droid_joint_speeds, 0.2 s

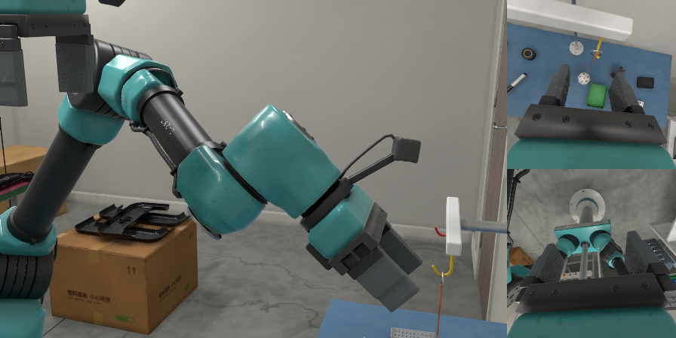R joints -42 11 78 -15 105 38, 431 -124 1409, 0 0 -100, 4 -100 0, 94. L joints -30 39 83 -67 42 72, 778 -6 1210, 74 6 -67, 7 -100 0, 60. Camera 846 -598 1478, -36 90 -25, 93 37 0

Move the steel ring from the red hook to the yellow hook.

[0.00, 0.00, 0.00, 0.00, 0.00, 0.00, 0.00, -0.11, -0.31, 0.60, -0.28, -0.02, 0.46, 0.37]
